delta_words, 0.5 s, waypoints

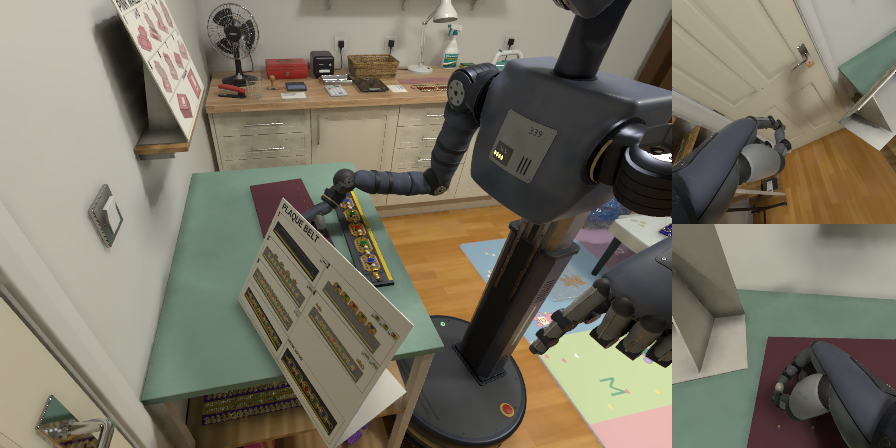R -55 694 767, 3 81 -58, -100 0 -6, 2, tips 16 35 124, 16 59 125, 7 45 63, -10 43 56, -22 42 51. L 275 305 206, 0 100 0, 93 0 37, 0, tips 33 -78 94, 28 -110 122, 5 -40 64, -10 -38 59, -22 -37 55. Base. Camera 718, 2 62 78, 100 -3 0

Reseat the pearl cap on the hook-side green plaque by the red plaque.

R down 1 open 8t499494501i499504500m500499500r500499500l501499501 L right 0t500500500i500501500m500500500r500500500l500500501 B500500500
